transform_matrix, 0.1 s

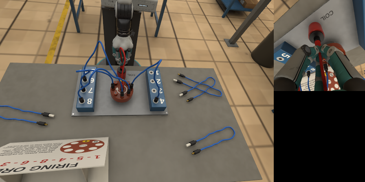R 492 42 940, 24 2 -97, 96 14 24, 5, tips 0 -8 147, 8 -1 148, 6 9 148, -7 10 148, -10 -3 148. Base. Camera 1055 63 1537, -54 9 -84, -2 99 12
matrix: -0.139 0.962 0.237 0.492 0.990 0.138 0.021 0.042 -0.012 0.237 -0.971 0.940; gripper: 0.005; thumb: 0.000 -0.008 0.147; index: 0.008 -0.001 0.148; middle: 0.006 0.009 0.148; ring: -0.007 0.010 0.148; little: -0.010 -0.003 0.148
base: 0.000 0.000 0.000

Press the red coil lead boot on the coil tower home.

matrix: -0.138 0.963 0.229 0.491 0.990 0.138 0.019 0.041 -0.014 0.230 -0.973 0.933; gripper: 0.019; thumb: 0.000 0.012 0.133; index: -0.022 0.007 0.125; middle: -0.013 -0.017 0.125; ring: 0.012 -0.015 0.125; little: 0.019 0.005 0.126
